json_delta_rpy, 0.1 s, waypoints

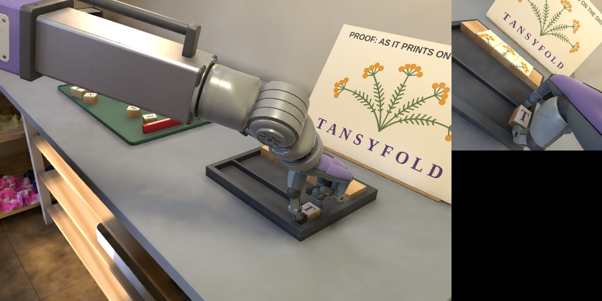R 573 -493 35, 1 1 -100, 100 2 1, 17, tips 16 21 121, 15 73 123, 7 33 72, -8 28 66, -18 31 57. Base. Camera 99 -868 443, 55 70 -46, 79 -61 2

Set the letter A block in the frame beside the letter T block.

{"arm": {"position": {"x": -0.4, "y": 0.8, "z": 0.1}, "rotation": {"roll": -0.1, "pitch": -0.1, "yaw": 0.0}, "grip": 0.23, "thumb": {"thumb_x": 0.1, "thumb_y": -2.5, "thumb_z": 0.2}, "index": {"index_x": 0.0, "index_y": 1.8, "index_z": 0.0}, "middle": {"middle_x": -1.0, "middle_y": 1.6, "middle_z": 8.6}, "ring": {"ring_x": -0.5, "ring_y": 1.4, "ring_z": 7.6}, "little": {"little_x": 0.0, "little_y": 0.5, "little_z": 10.3}}, "base": {"forward": 0.0, "left": -0.4, "turn_left": 0.0}}
